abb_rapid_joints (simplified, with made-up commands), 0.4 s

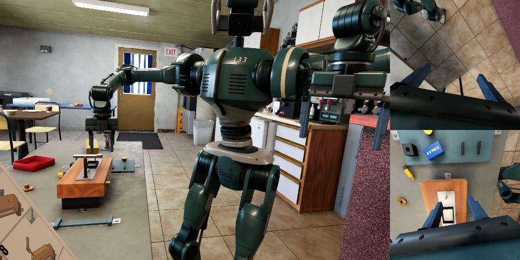R joints 83 76 -101 116 81 -75 -21, 375 -348 129, 0 0 -100, -89 46 0, 58. L joints 7 101 2 122 104 -92 32, 327 392 301, 0 0 -100, 0 100 0, 110. Torso joints 456. Base. Camera 843 443 373, -78 -60 -17, -61 79 7
T_ROB_R: MoveAbsJ [83.4,75.9,-100.9,115.9,80.7,-74.9,-21.1], v10, fine, tool0;
T_ROB_R: g_MoveTo 58.5;
T_ROB_L: MoveAbsJ [7.1,101.4,2.1,121.9,104.5,-91.8,31.6], v10, fine, tool0;
T_ROB_L: g_MoveTo 110.0;
Set_torso [456.4];
Set_base [0.0,0.0,0.0];

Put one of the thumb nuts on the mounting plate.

T_ROB_R: MoveAbsJ [78.6,93.4,-102.9,124.3,76.7,-69.6,-42.7], v300, fine, tool0;
Set_base [-0.1,0.1,0.0];
